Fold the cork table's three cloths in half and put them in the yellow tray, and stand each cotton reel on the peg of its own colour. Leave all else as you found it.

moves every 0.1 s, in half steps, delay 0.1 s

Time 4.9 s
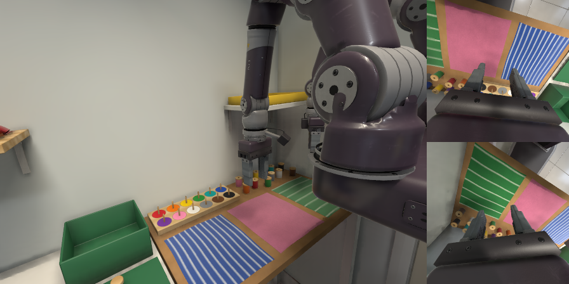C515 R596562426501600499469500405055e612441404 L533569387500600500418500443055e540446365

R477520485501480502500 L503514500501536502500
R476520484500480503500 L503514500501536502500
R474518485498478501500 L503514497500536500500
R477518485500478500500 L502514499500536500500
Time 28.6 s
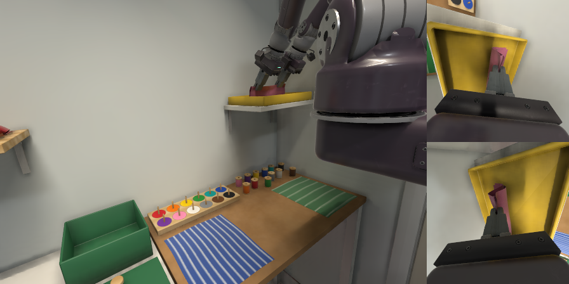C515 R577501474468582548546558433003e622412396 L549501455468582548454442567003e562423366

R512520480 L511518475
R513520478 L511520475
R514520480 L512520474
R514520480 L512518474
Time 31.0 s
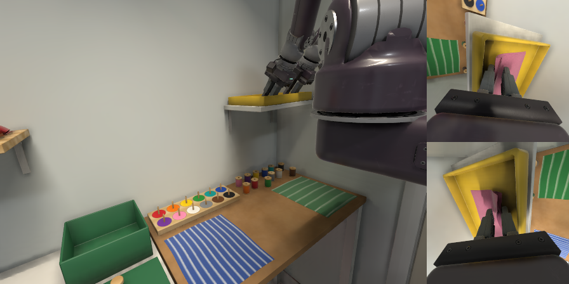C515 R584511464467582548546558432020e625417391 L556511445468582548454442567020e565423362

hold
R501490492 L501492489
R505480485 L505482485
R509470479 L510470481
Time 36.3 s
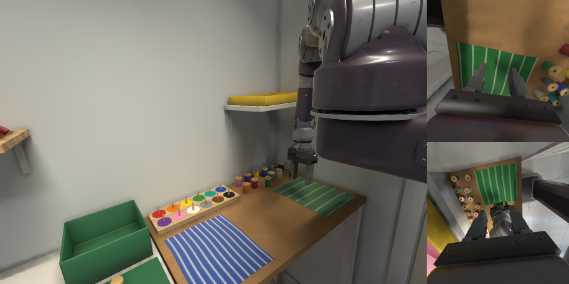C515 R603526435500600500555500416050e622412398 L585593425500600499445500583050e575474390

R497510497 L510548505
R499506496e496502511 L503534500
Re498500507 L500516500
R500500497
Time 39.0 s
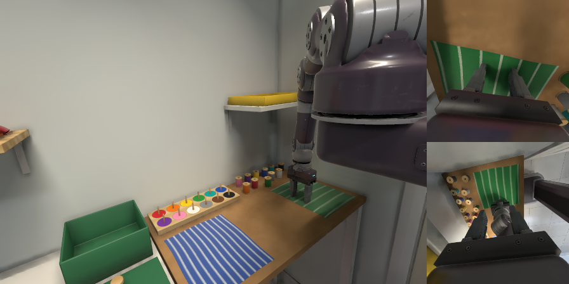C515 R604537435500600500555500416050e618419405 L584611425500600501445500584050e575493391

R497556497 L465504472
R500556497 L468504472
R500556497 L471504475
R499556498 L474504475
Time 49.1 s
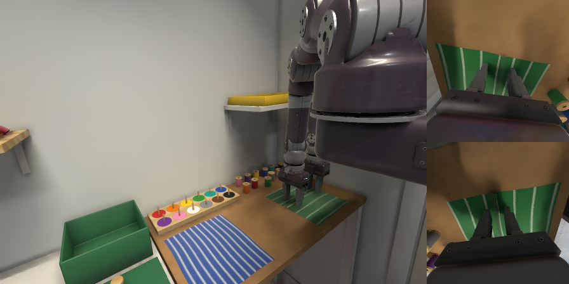C515 R603609435500600500555500416044e603482435 L574609416500600500445500584057e569486391

hold
hold
hold
R505500490 L505502493
R507502484 L507504489
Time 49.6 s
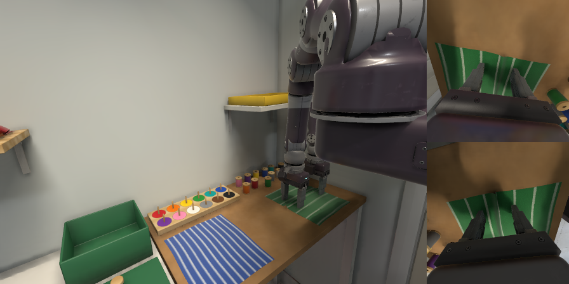C515 R603609435500600500555500416058e603482435 L574609416500600500445500584058e569486391

R505506488 L505506490
R500508494 L503508495
R499510498 L500510497
R499508498 L499508498
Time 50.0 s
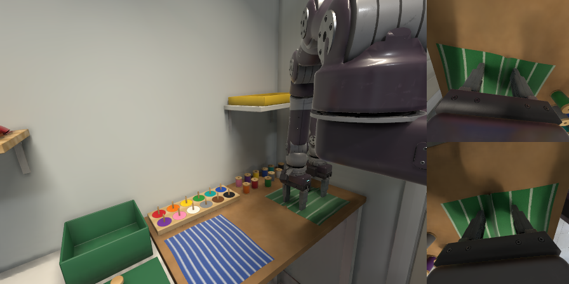C515 R604610433500600500555500416058e603483435 L575610415500600500445500584058e570488391

hold
hold
R499504498500500500497 L499504498500500500497
L499504498500500500508
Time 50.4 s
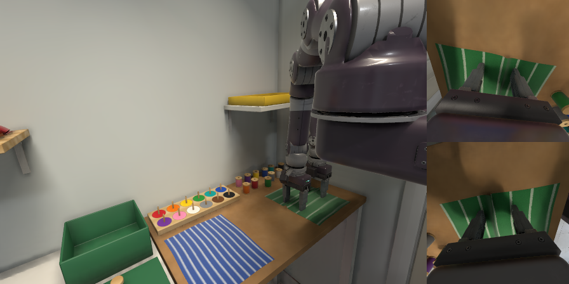C515 R604611433500600500555500416057e603484435 L575611415500600500445500584058e570488391

R500502500501500502497 L500504497500500500497
hold
R500502500503500500497 L499504496500500500497
hold
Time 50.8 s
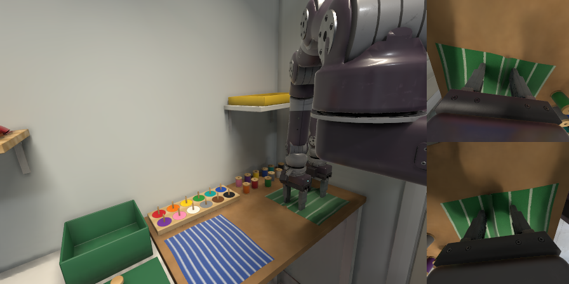C515 R605611433500600500555500416051e603484435 L575611415500600500445500584051e570488391

R498502501501500502497 L499504496500500500497
hold
R498502501503500500497 L499504498500500500497
hold
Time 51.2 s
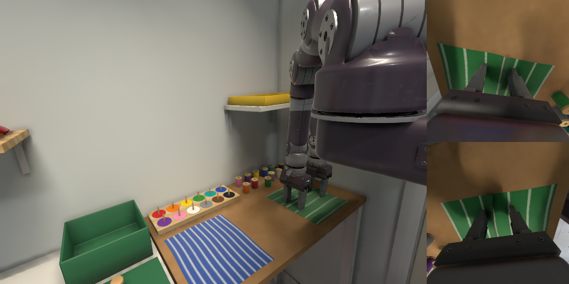C515 R605611433500600500555500416046e603484435 L575611415500600500445500584047e570488391

R498502501501500502497 L499504496500500500497
hold
R498502501503500500497 L499504496500500500497
R498502501503500500500
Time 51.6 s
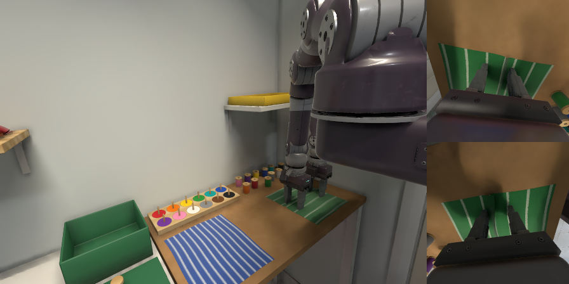C515 R605611433500600500555500416040e603484435 L575611415500600500445500584042e570488391

R497502500501500502497 L499504496500500500497
hold
R498502501503500500497 L499504498500500500497
hold
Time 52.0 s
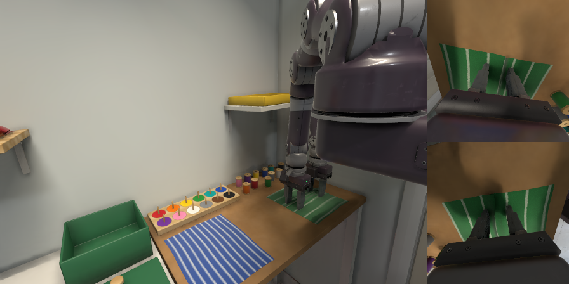C515 R605611432500600500555500416035e603484435 L575611415500600500445500584037e570488391

R497502503501500502497 L499504496500500500497
hold
R497502503501500502497 L499504496500500500497
hold
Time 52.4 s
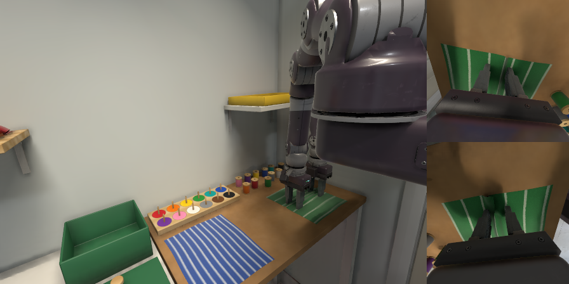C515 R605611433500600500555500416030e603484435 L575611415500600500445500584032e570488391

R498502501503500500497 L499504498500500500497
hold
R497502500500500500497 L497504497500500500497
hold
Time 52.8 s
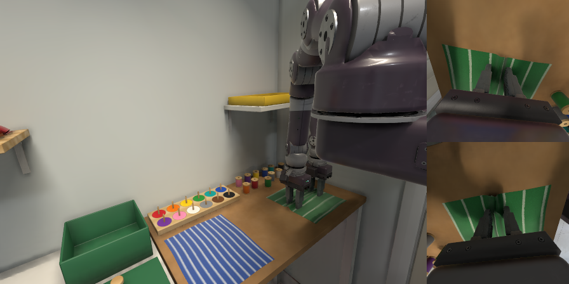C515 R605611433500600500555500416025e603484435 L575611415500600500445500584027e570488391

R498502501501500502497 L499504496500500500497
hold
R497504500503500500497 L499504496498502501497
hold
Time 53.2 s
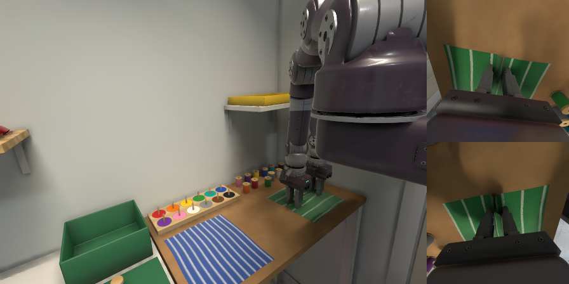C515 R605611433500600500555500416020e603484435 L575611415500600500445500584022e570488391

R498502501500500500497 L499504496500500500497
hold
R498502501501500502497 L499504496500500500497
hold
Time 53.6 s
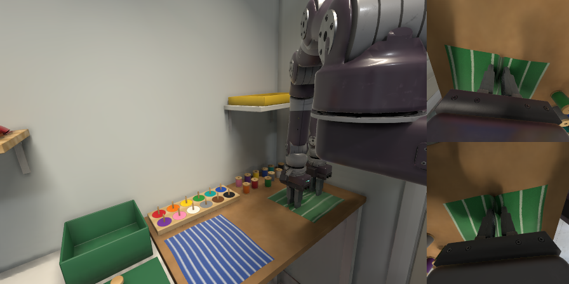C515 R604611433500600500555499417015e603484435 L575611415500600500445500584018e570488391

R499502498503500500497 L499504496500500500497
hold
R499504498500500500497 L499504496500500500497
hold
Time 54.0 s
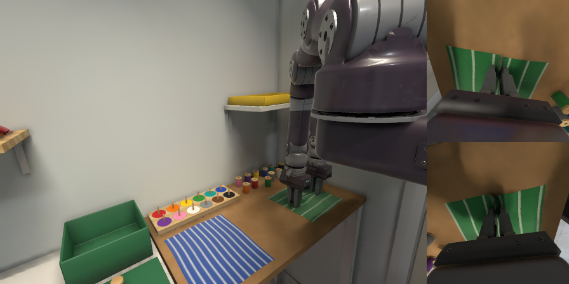C515 R604611433500600500555500417012e603484435 L575611415500600500445500584013e570488391

L497504497500500500497
hold
L499504496500500500497
hold
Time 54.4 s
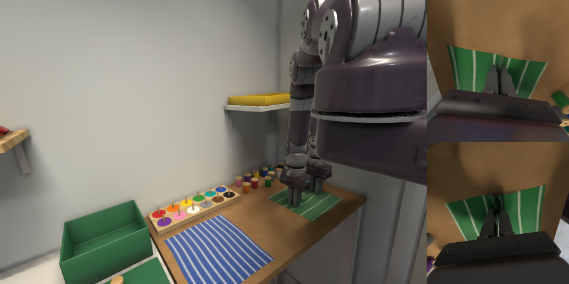C515 R604611433500600500555500417012e603484435 L575611415500600501445500584005e570488391

L499504496498500501497
hold
hold
hold
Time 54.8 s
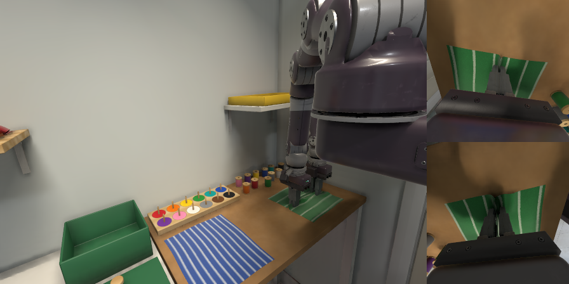C515 R604611433500600500555500417011e603484435 L575611415500600500445500584003e570488391

hold
L499504496500500500508
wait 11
R500502500501500502497 L499504496500500500506
hold
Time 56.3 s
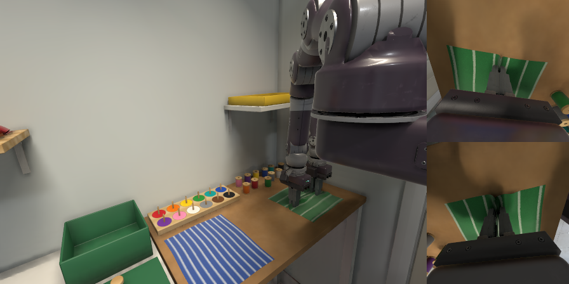C515 R604611433500600500555500417011e603484435 L575611415500600500445499584003e570488391

hold
hold
R499504498502500499497
R499504498502500499506
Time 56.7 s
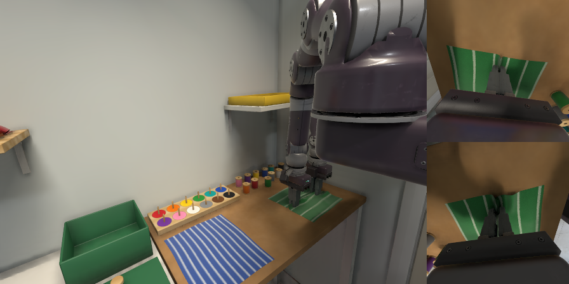C515 R605611433500600500555500417010e603484435 L575611415500600501445499584003e570488391

hold
hold
R499490498 L499490496
R500474500 L499476496
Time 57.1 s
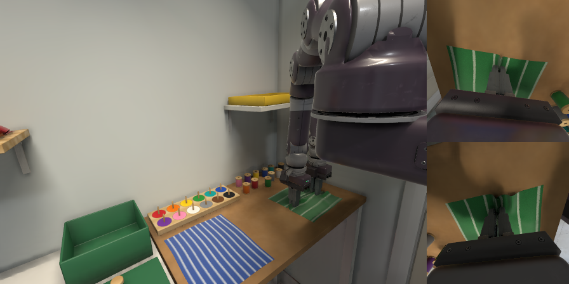C515 R604611433500600500555500417010e603484435 L575611415500600501445499584003e570488391

R499456498500500500506 L500456497
R499442498500500500506 L500444497
R499438498 L500438497
R499438498500500500506 L499438496
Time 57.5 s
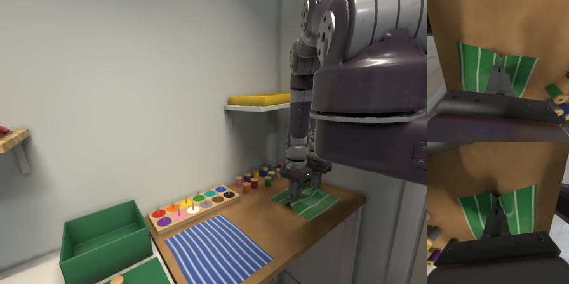C515 R604603433500600501555501417003e603476434 L575603415500600501445499584003e570480390

R499438498 L499440498
R498438501 L500440500
R498438501 L500440500
R498438501 L499440498
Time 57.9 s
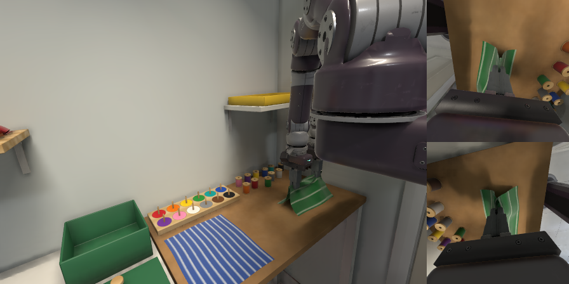C515 R604590434500600501555501417003e605463432 L575590415500600501445499584003e570468388

R497438500 L499438498
R497438500 L498438501
R497438503 L498440501
R497438503 L498440501
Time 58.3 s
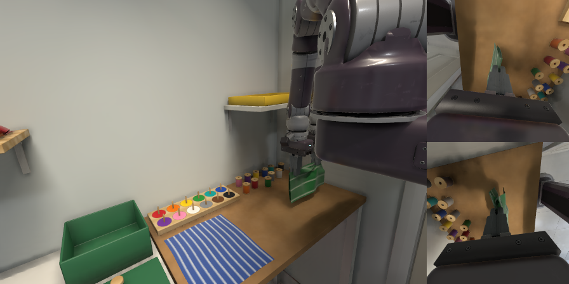C515 R604577434500600501555501417003e607450428 L575577416500600501445499584003e569457385

R498438501499498498500 L499440498
R498438501 L499440498500498500500
R498438501 L498440501
R497438500e521456456 L498440501e498478491
